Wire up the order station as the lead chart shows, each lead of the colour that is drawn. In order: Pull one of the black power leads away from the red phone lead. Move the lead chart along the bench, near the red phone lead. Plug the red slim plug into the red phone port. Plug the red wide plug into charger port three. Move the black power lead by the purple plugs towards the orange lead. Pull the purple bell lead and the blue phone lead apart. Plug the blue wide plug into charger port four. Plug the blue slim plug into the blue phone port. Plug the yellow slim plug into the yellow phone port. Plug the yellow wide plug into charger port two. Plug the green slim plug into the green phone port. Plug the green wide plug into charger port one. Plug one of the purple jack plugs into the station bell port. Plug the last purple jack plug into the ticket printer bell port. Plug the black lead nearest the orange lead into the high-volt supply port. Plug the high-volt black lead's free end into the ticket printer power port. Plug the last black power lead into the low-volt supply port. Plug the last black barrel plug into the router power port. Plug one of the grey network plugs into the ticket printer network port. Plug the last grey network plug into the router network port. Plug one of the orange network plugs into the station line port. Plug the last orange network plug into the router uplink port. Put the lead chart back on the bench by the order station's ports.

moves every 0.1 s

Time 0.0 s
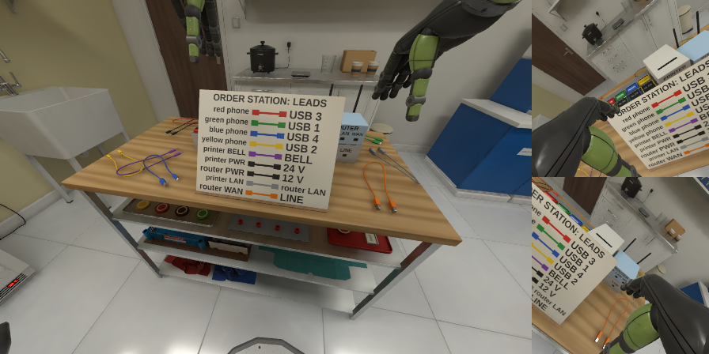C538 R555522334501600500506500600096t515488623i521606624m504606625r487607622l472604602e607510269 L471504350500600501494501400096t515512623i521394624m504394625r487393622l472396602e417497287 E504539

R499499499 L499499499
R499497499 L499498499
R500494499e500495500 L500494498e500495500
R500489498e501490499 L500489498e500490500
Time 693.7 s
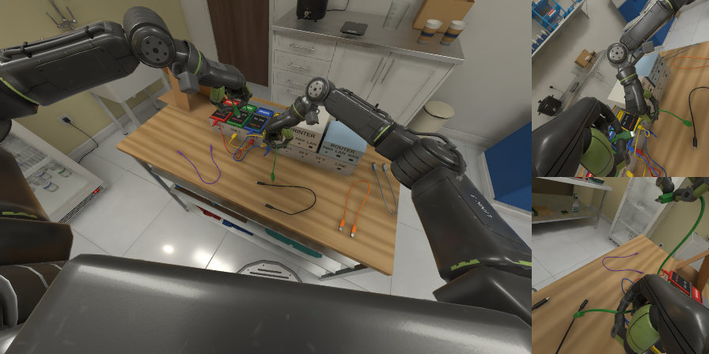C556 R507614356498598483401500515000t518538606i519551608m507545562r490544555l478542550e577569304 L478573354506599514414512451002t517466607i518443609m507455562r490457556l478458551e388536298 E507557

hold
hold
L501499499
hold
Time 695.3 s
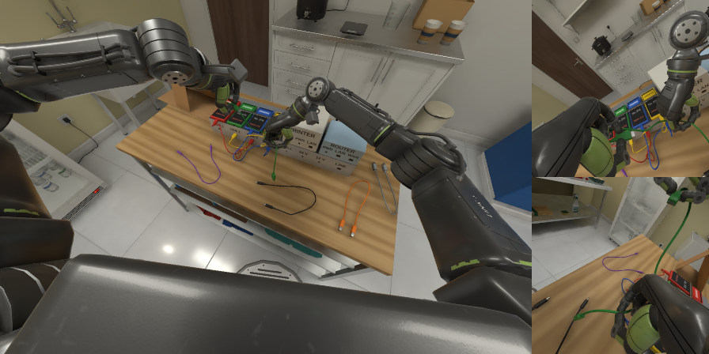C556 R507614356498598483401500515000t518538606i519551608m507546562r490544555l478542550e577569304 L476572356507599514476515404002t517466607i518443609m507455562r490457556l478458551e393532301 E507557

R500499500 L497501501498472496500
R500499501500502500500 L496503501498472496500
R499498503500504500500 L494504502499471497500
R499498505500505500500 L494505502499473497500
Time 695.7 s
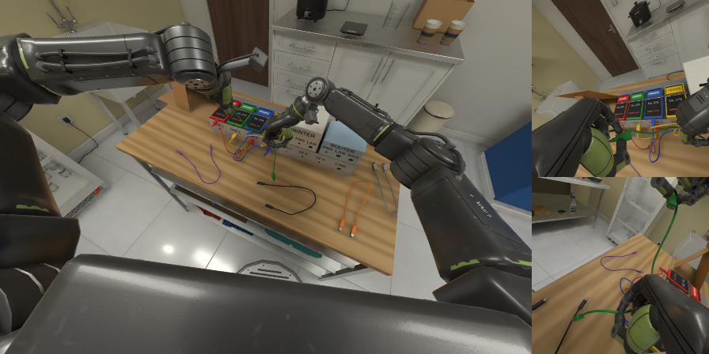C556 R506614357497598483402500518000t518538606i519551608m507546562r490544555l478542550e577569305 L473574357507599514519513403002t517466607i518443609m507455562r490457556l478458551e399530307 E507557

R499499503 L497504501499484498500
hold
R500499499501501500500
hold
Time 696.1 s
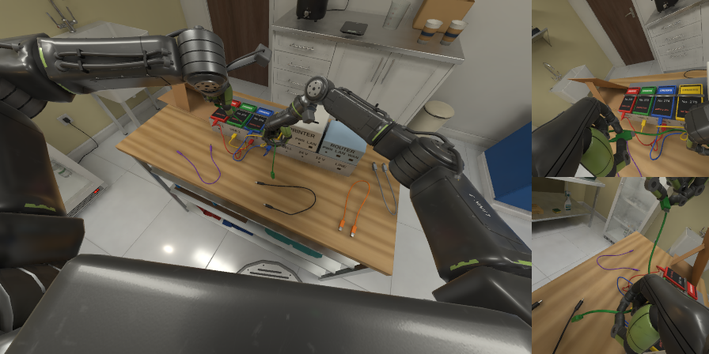C556 R506614358497598483402500521000t518538606i519551608m507546562r490544555l478542550e576569305 L472575358507599514533511406002t517466607i518443609m507455562r490457556l478458551e402531308 E507557

R501499498
hold
hold
hold
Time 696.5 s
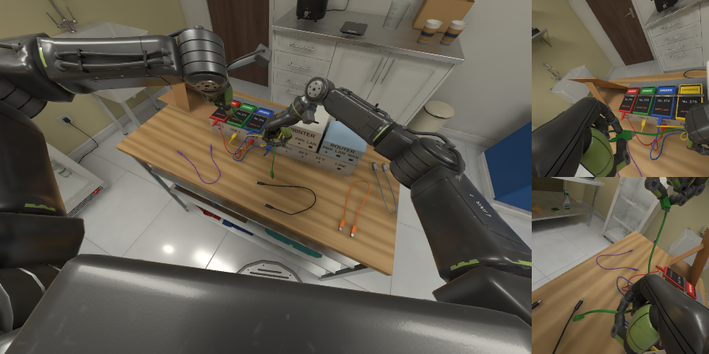C556 R506614358497599483402500521000t518538606i519551608m507546562r490544555l478542550e577569305 L472575358507599514532511406002t517466607i518443609m507455562r490457556l478458551e402531308 E507557

hold
hold
R499498501500502500500 L497503501501494498500e502500501
R498498504500504500500 L494508504502489496500
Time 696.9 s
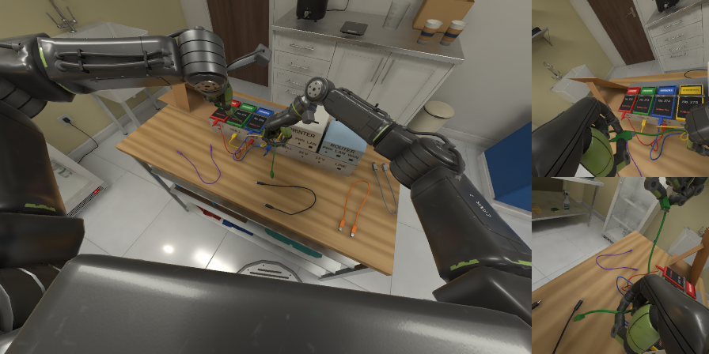C556 R505614359496599483402500522000t518538606i519551608m507546562r490544555l478542550e576569305 L472576358507599515536511407002t517466607i518443609m507455562r490457556l478458551e402530308 E507557

R498499506500506500500e497496502 L491512508503484493500
R498499507500507500500 L487516510503480492500
R497499508500508500500 L485520512503477491500
R496500509500509501500 L485523514504475490500
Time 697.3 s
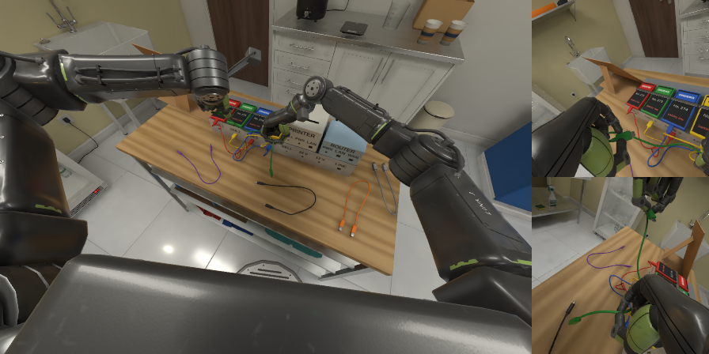C556 R504614362495598483405500532000t518538606i519551608m507546562r490544555l478542550e575567305 L466583363514597522562509422002t517466607i518443609m507455562r490457556l478458551e402536310 E507557

R496499510500510500500 L484530516504476490500e504520505
R495499510500511500500 L484536516504478491500e503520504
R495499509501510500500 L485539516504481493500e506522505
R495499508501509500500 L487541516503485494500e506523505
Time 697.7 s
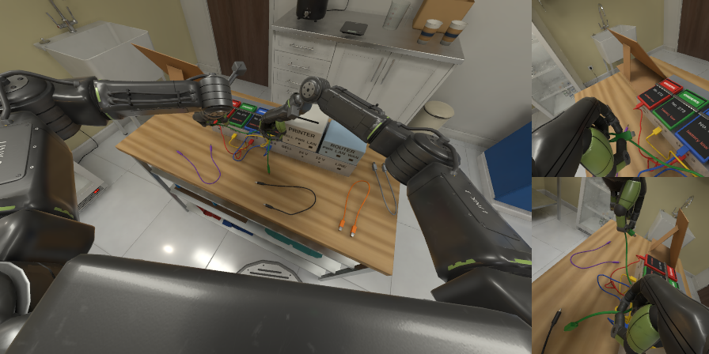C556 R502614367492598485411500546000t518538606i519551608m507546562r490544555l478542550e574567306 L459599371518593533585503447002t517466607i518443609m507455562r490457556l478458551e403545311 E507557

R496498507500508500500 L491538514502489496500
R497499506500508500500 L493535511501492497500
R497498505501507500500 L496530510501495498500
R498499503500505500500 L498528508501497499500
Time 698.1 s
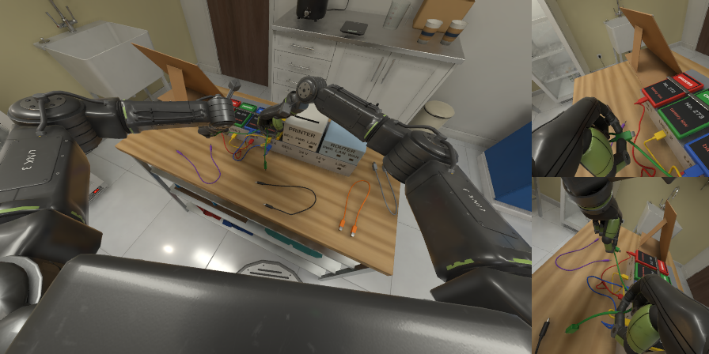C556 R500614370491599486417500556000t518538606i519551608m507546562r490544555l478542550e572566306 L456614378518591536591499458002t517466607i518443609m507455562r490457556l478458551e406553312 E507557

R499499502500503500500 L500527507
R499499501500502500500 L501527507e511512504
L501523506
L501516504
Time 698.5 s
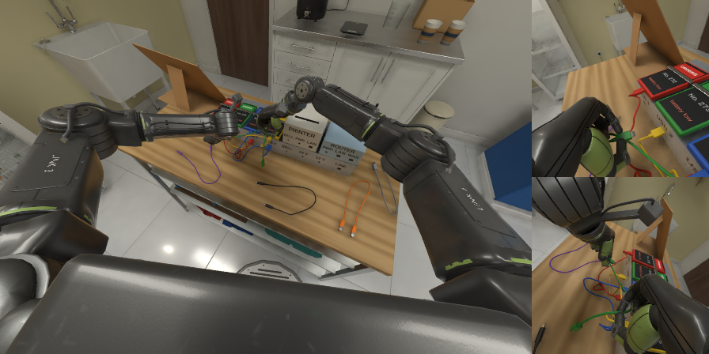C556 R499614371490599486419500559000t518538606i519551608m507546562r490544555l478542550e571566307 L456627381518591537591498460002t517466607i518443609m507455562r490457556l478458551e409559314 E507557

L501508501
L501501499
hold
hold
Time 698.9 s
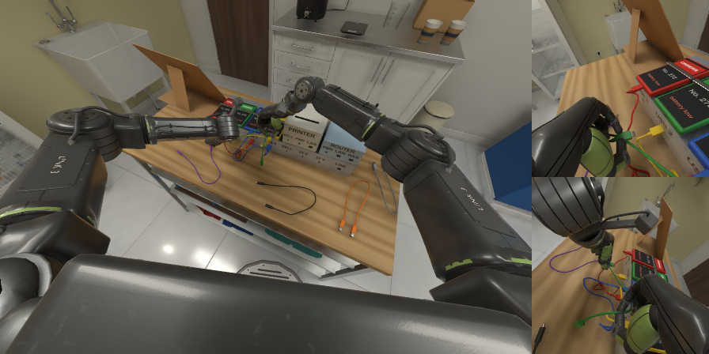C556 R499614371490599486419500559000t518538606i519551608m507546562r490544555l478542550e571566307 L456629382518591537591498459002t517466607i518443609m507455562r490457556l478458551e410560314 E507557

hold
hold
hold
hold
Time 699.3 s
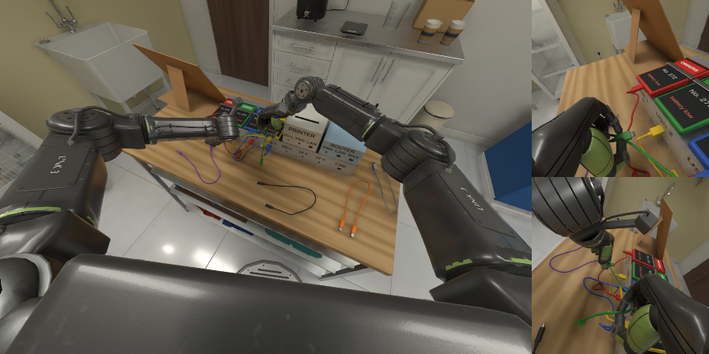C556 R499614371490599486419500559000t518538606i519551608m507546562r490544555l478542550e571566307 L456629382518591537591498459002t517466607i518443609m507455562r490457556l478458551e410560314 E507557

hold
L502497504501498499500
L503496509502495498500
L503496510502495498500
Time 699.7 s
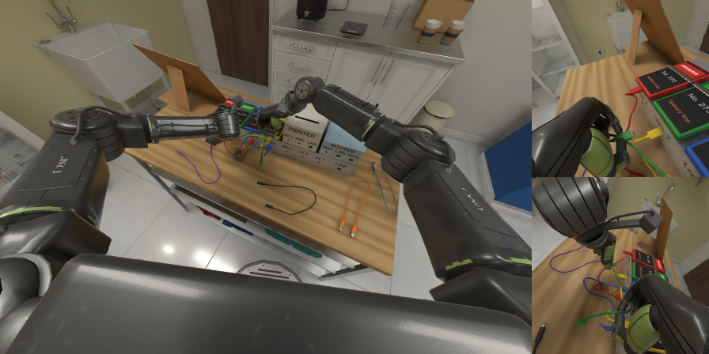C556 R499614371490599486419500559000t518538606i519551608m507546562r490544555l478542550e571566307 L456628384518590539593498463002t517466607i518443609m507455562r490457556l478458551e412561314 E507557

L503497508502496498500
L502497504
L501498500501499500500
hold
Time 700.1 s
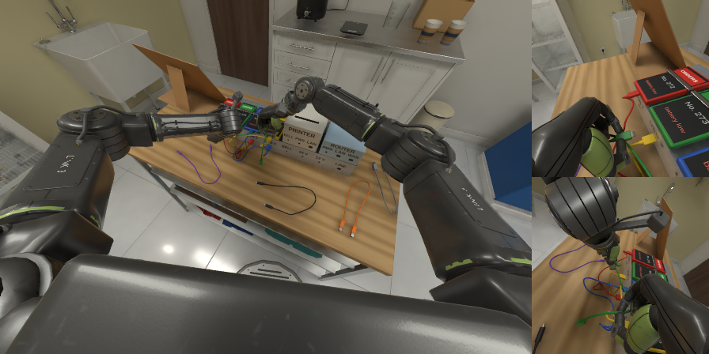C556 R499614371490599486419500559000t518538606i519551608m507546562r490544555l478542550e571566307 L457628387518589541594497466002t517466607i518443609m507455562r490457556l478458551e413561315 E507557

hold
L503498504
L505498509
L506498511
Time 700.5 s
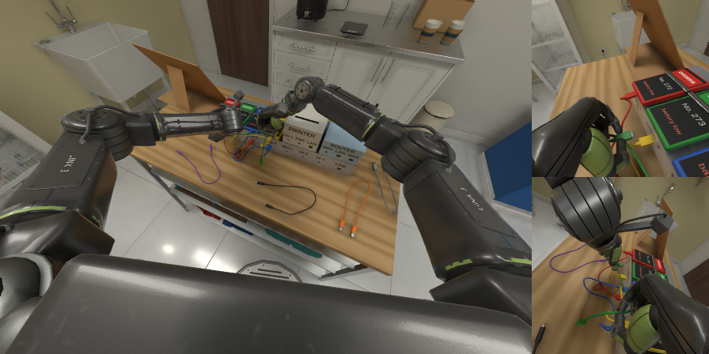C556 R499614371490599486419500559000t518538606i519551608m507546562r490544555l478542550e571566307 L458628389518589541594497466002t517466607i518443609m507455562r490457556l478458551e415561316 E507557

L506498511
L506498511
L505498509e512498504
L504498505
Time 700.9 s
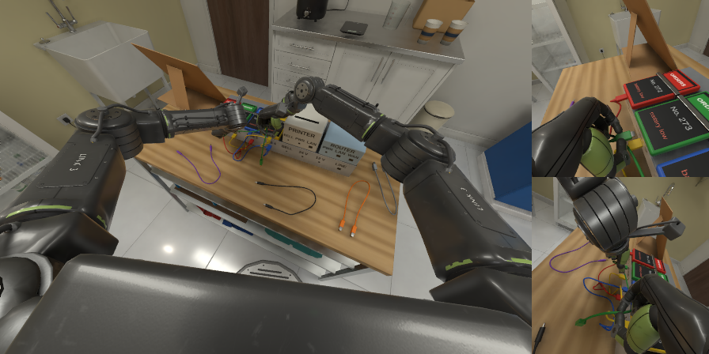C556 R499614371490599486419500559000t518538606i519551608m507546562r490544555l478542550e571566307 L460628394518589541594497466002t517466607i518443609m507455562r490457556l478458551e420562317 E507557

hold
hold
L500498498
hold
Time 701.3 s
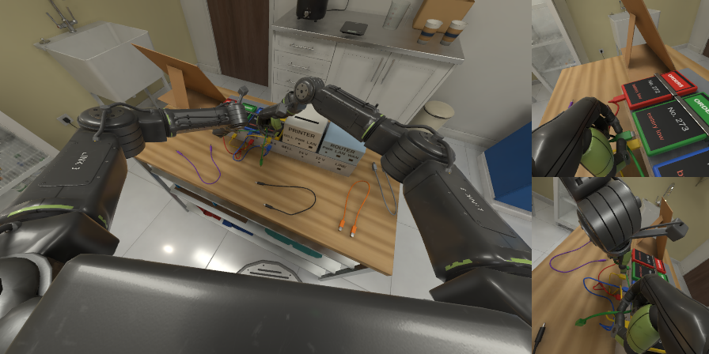C556 R499615371490599486419500559000t518538606i519551608m507546562r490544555l478542550e571566307 L460628394518589541594497466002t517466607i518443609m507455562r490457556l478458551e420561318 E507557

L501498500
hold
L502499500
L502499501
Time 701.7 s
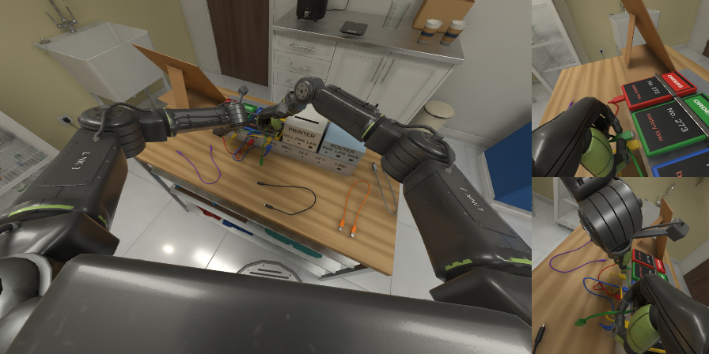C556 R499615371490599486419500559000t518538606i519551608m507546562r490544555l478542550e571566307 L460628395518589542594497466002t517466607i518443609m507455562r490457556l478458551e421562318 E507557

hold
L501498500
L501498500
L501498501
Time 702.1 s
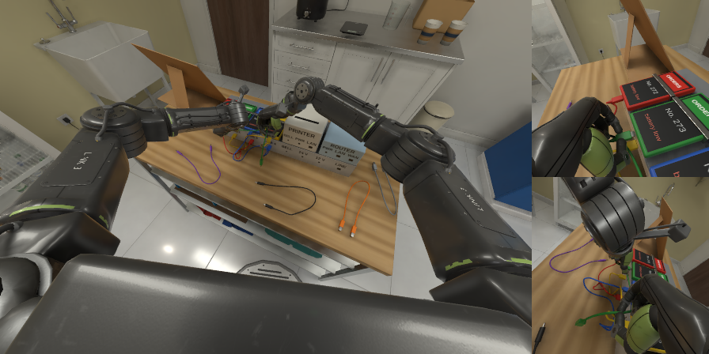C556 R499615371490599486419500559000t518538606i519551608m507546562r490544555l478542550e571566307 L461628396518589541594497466002t517466607i518443609m507455562r490457556l478458551e421562318 E507557

hold
L500499500
L501499500
L502499500
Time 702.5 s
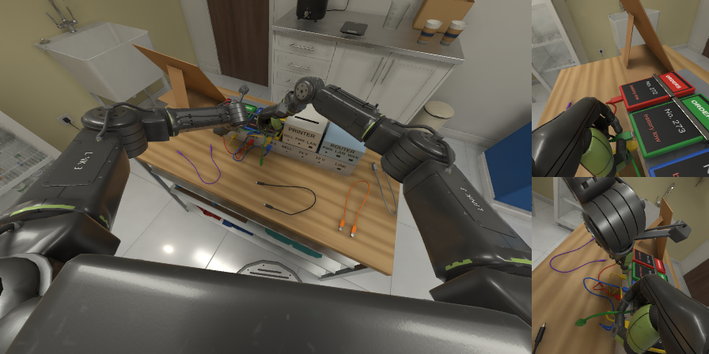C556 R499614371490599486419500559000t518538606i519551608m507546562r490544555l478542550e571566307 L461628396518589541594497466002t517466607i518443609m507455562r490457556l478458551e422562318 E507557

L503498499
L503497499
L502496500
L501497501
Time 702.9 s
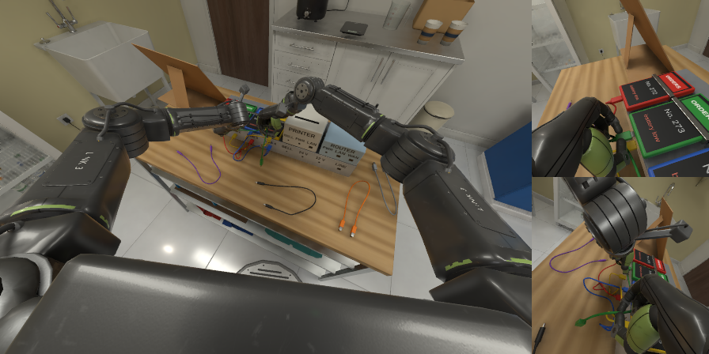C556 R499615371490599486419500559000t518538606i519551608m507546562r490544555l478542550e571566307 L461627396518589541594497466002t517466607i518443609m507455562r490457556l478458551e422562318 E507557

L502497501
L503498501
hold
hold
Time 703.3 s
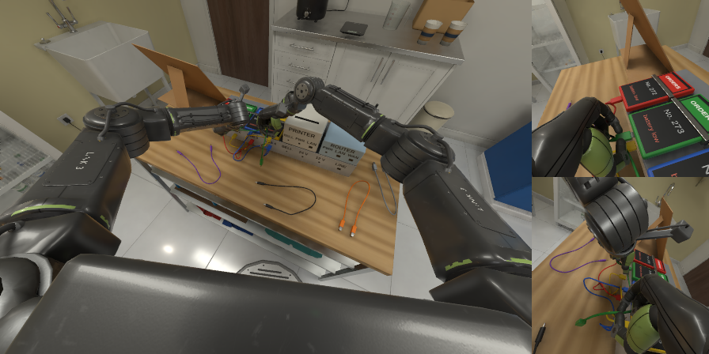C556 R499614372490599486419500559000t518538606i519551608m507546562r490544555l478542550e571566307 L461627397518589541594497466002t516466607i518443609m507455562r490457556l478458551e423562319 E507557

L502498502501499499500
L503498502503497498500
L504498502504497498500
L505498503503498498500t505478486i505522484
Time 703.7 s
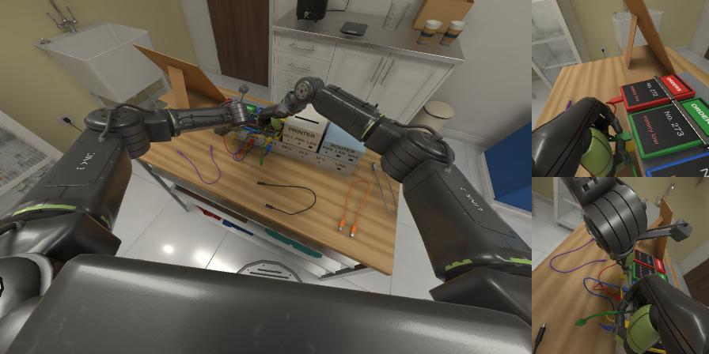C556 R499614372490599486419500559000t518538606i519551608m507546562r490544555l478542550e571566307 L461627397518588545595496469002t515466607i518443609m507455562r490457556l478458551e423563319 E507557

L505498504502498498500
L505498504501498499500
L505498504500499499500
L504498505500499499500
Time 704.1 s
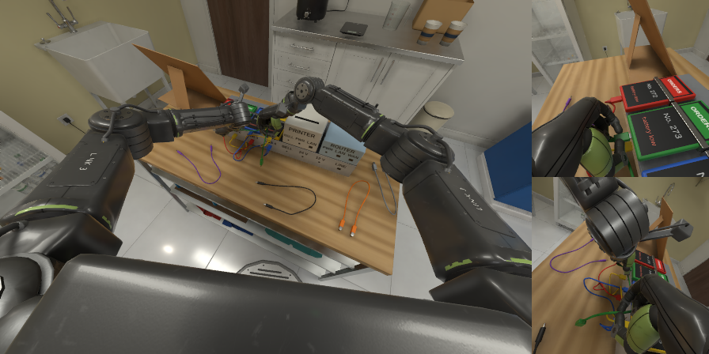C556 R499614372490599486419500559000t518538606i519551608m507546562r490544555l478542550e571566307 L462628398519587546596494472001t514465606i518443609m507455562r490457556l478458551e424563319 E507557

L504497505500499499500
L504496505500499499500
L504497504
L505497504
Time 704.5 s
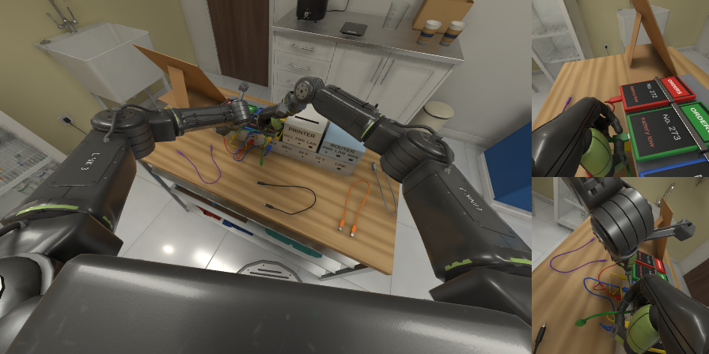C556 R499614372490599486419500559000t518538606i519551608m507546562r490544555l478542550e571566307 L462627399519587546596493474001t513465606i518443609m507455562r490457556l478458551e425563319 E507557

L504497503501500500500
L504498503t509478486
hold
hold
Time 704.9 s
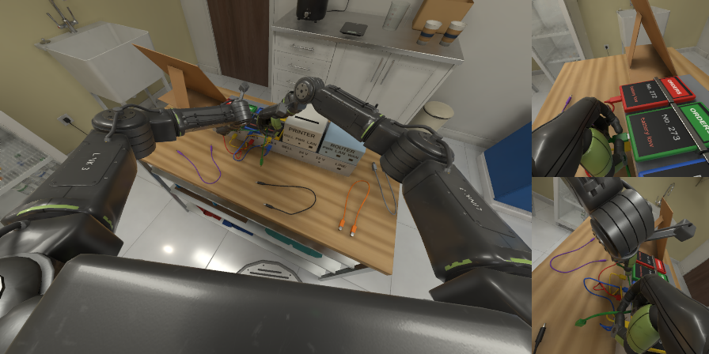C556 R499614372490599486419500559000t518538606i519551608m507546562r490544555l478542550e571566307 L462627399518587546596494474001t513465606i518443609m507455562r490457556l478458551e425563319 E507557

L501498500
L499498497t506483490i503517488
L499499497t501494497i501506497
Lt498501500i499499500
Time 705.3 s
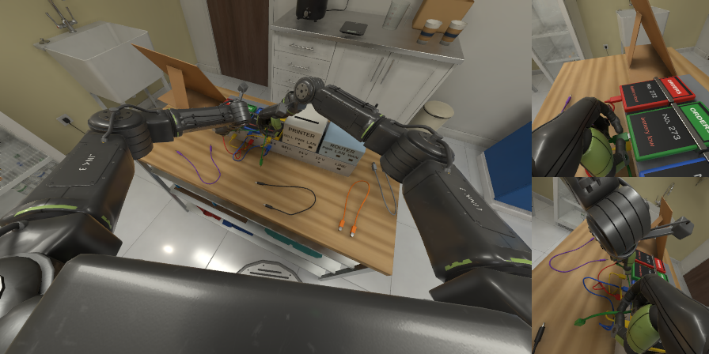C556 R499615371490598486419500559000t518538606i519551608m507546562r490544555l478542550e571566307 L462627398519587546596493474002t516466607i519443609m507455562r490457556l478458551e423563318 E507557

Lt498503501i499496500
Lt498505501i499494500
Lt501505500i499492499m500501505r500502503l501502502
Lt502502499i499495499m500502507l500501503
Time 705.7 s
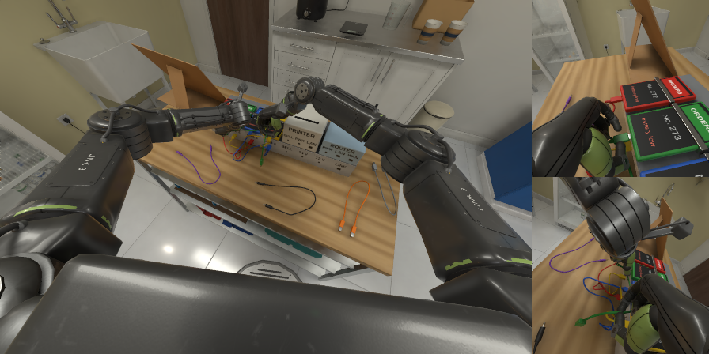C556 R499614371490599486419500559000t518538606i519551608m507546562r490544555l478542550e571566307 L462627398519587546596493474009t514470607i518437609m507455563r490457556l478459551e423563318 E507557

Lt503501499i500498499m500502508r500502507l501502506
Lm500500506r500500504l500501505
L501500498501503501500m500499505r500500503l500500502
L502501496502505502500t501500500r500500502l500500502
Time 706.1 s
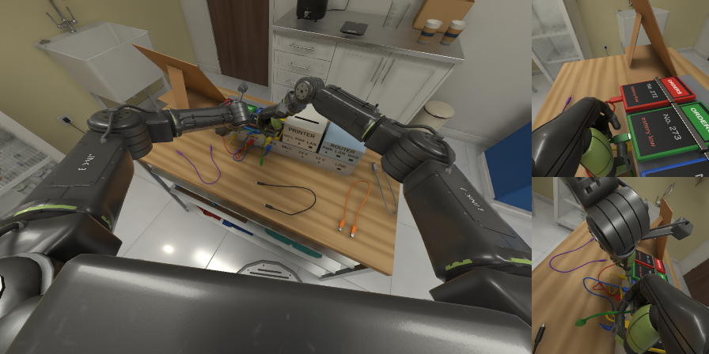C556 R499615371490599486419500559000t518538606i519551608m507546562r490544555l478542550e571566307 L462627397519587546596494472010t517471606i518435608m507457573r490459562l478460557e423563318 E507557

L501503495503507502500r500500502
L501503496504508502500r500500502
L501503496503507502500r500500502l501500501e497499500
L502502496502505502500
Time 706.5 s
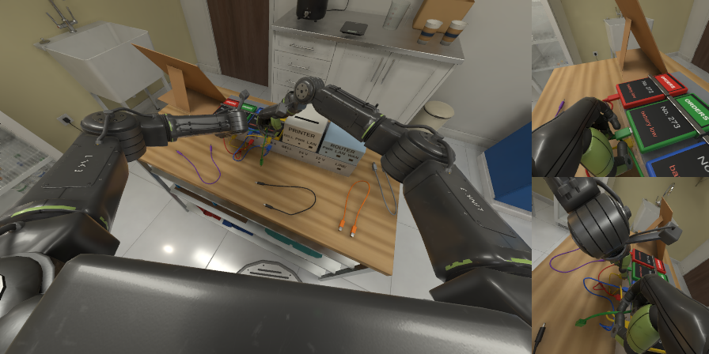C556 R499614371490599486419500559000t518538606i519551608m507546562r490544555l478542550e571566307 L462629396521585548592499462010t517471606i518435608m507456574r490459565l478461559e420563317 E507557

Lr500501501l500500501
hold
hold
Lt500495500i500506500
hold
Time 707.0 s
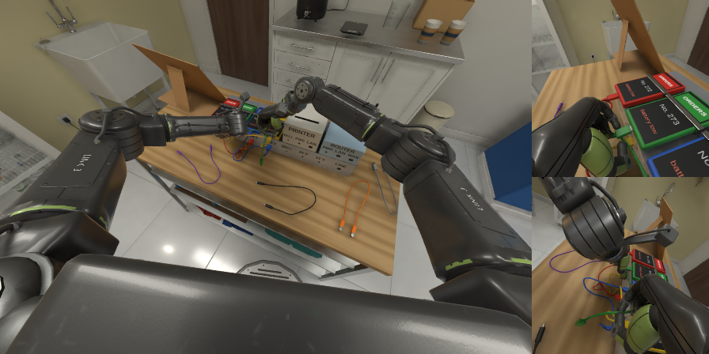C556 R499614371490599486419500559000t518538606i519551608m507546562r490544555l478542550e571566307 L462629396521585548592500460009t517470606i518436608m507456574r490460566l478461559e419563317 E507557

Li500506499
Li501506499
Lt500502500i500501499
Lt501495497i502507496m500500499r500500499l501500499
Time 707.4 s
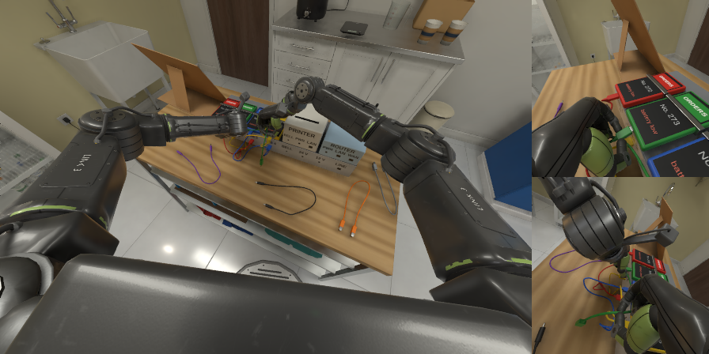C556 R499614371490599486419500559000t518538606i519551608m507546562r490544555l478542550e571566307 L462629396521585548592500460003t517467607i518441608m507456574r490460566l478461559e419563317 E507557

Lt502486492i503514491m500500497r500500497l501500497
Lt502481489i504518488
Lt502481489i504520486m500500497r500500497l501500497
Lm500500497r500500497l501500498
